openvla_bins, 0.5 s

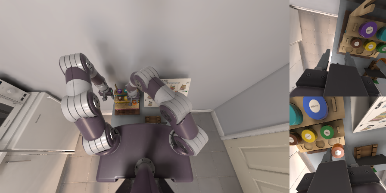R -91 47 859, 1 50 87, 100 -3 1, 40. L -304 12 842, 0 50 87, 100 -3 2, 49. Base. Head 0 60. Camera 923, 0 -50 -87

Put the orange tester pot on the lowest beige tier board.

113 148 160 128 128 128 94 128 128 128 128 128 128 133 128 128 128 128 128
